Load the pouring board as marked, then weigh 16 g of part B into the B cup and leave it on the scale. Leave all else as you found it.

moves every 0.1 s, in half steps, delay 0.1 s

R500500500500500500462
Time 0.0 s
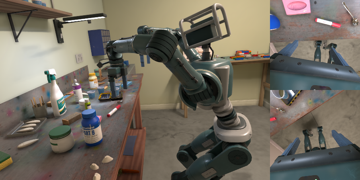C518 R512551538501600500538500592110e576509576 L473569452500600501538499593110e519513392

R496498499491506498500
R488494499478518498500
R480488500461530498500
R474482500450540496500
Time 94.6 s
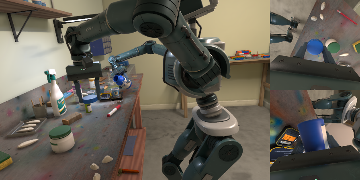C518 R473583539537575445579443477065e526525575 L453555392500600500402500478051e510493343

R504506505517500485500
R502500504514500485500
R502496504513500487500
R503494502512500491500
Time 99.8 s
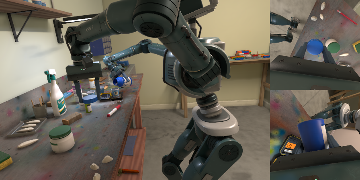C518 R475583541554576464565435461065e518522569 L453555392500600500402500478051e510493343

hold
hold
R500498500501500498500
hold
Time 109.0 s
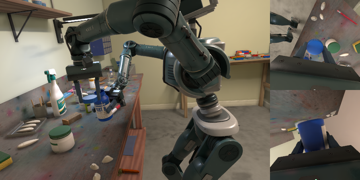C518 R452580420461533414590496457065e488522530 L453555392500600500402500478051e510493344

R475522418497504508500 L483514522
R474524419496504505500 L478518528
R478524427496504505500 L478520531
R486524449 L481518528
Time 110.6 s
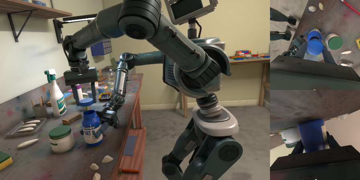C518 R445591395455526415588500453065e483537504 L447561401500600500402500478051e502493352

hold
hold
hold
hold
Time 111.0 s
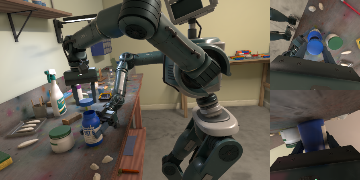C518 R445591395455526415588500453065e483537504 L447561401500600500402500478051e502493352

hold
L500514500
L502528501
L502534501
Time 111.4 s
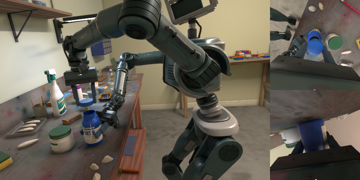C518 R445591395455526415588500453065e483537504 L447562401500600500402500478051e502493352

L500534500
L501528498
L500520500
L500516500
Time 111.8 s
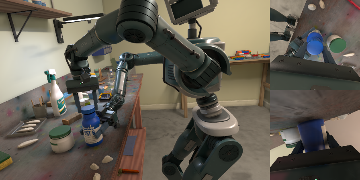C518 R445591395455526415588500453065e483537504 L447569401500600500402500478051e501495352

L500516500500504500500
L500518500500528500500
L500518500501556498500
L499514502503582500500
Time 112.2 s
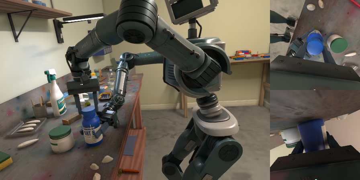C518 R445591395454526415588500453065e483537504 L447571401500600499401500486051e500496352

L500502500501600498500
L500502500500608497500e491526488
L498502499500608497500
L498502499500610500500
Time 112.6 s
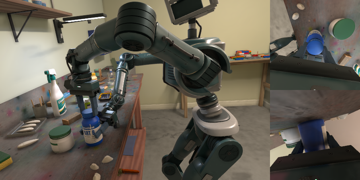C518 R445591395455526415588500453065e483537504 L447572401501600500415500553051e499500349

L498502499500610500500
L497502500500608500500
L497502500500608500500e492520494
L497502500499610502500
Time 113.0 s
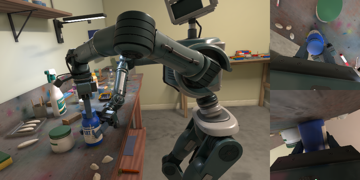C518 R444591395455526415588500453065e483537504 L447572401501600500480500598051e498504347

L497502500499610502500
R503500500 L496502502499610502500e499500502
L496502502500610500500
L496502502500610500500
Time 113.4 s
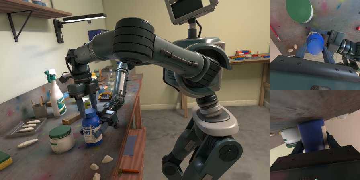C518 R444591395454525415588500453065e483538505 L447572401501600500559500581051e497506346

L497502500500610503500e502496501
L499502502500608503500
L498502503502610501500
L496502502502610501500e500500500
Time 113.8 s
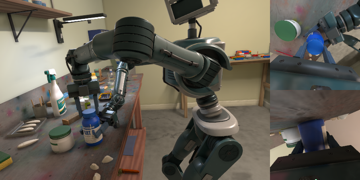C518 R445591395454525415588501453065e483537505 L447572401501600499599499512051e497506346

L499502502502610501500
L499502502502610501500
L498502503502606501500e503498500
L498502503502586501500e505488504
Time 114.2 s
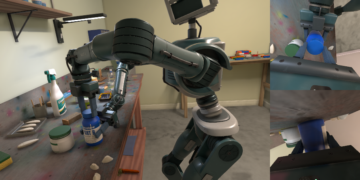C518 R445591395454526415588501453065e483537505 L447573401501600499577499436051e497507346

L499500502502562501500
L499500502502544501500
L499500502502534501500
L500500503502526501500
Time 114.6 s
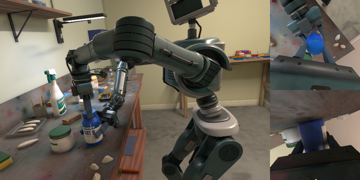C518 R445591395454526415588501453065e483537504 L447573401500600499536499407051e497506347

L500500503502524501500
L499500502502524501500
L499500502502522501500
L499502502502522501500
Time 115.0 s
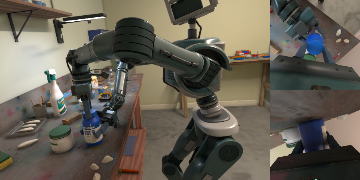C518 R445591395454526415588501453065e483537504 L447573401500600499517499402051e497507346

L499502502502524501500
L499502502502524501500
L499502502503524500500
L502502501503526500500e503488502
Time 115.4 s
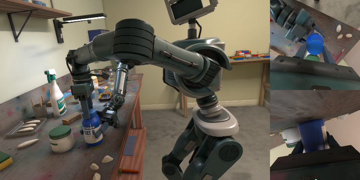C518 R444591395453526416588501452065e483536504 L447573401500600499502499400051e497507346

R500500500500500500500 L500500500500498500500e500500500
hold
hold
hold
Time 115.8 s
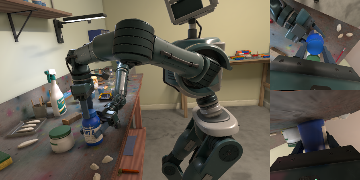C518 R444591395451525416586500450065e483536503 L447573401500600500500500400051e497507346

hold
R500500500502498501521 L500500500500500500519
hold
hold
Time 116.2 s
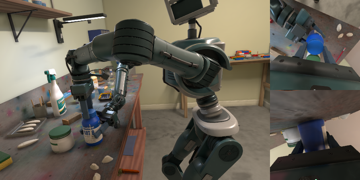C518 R444591395452525416587501450068e483536503 L447573401500600500500500400057e497507346

hold
hold
hold
R509494515 L500480500
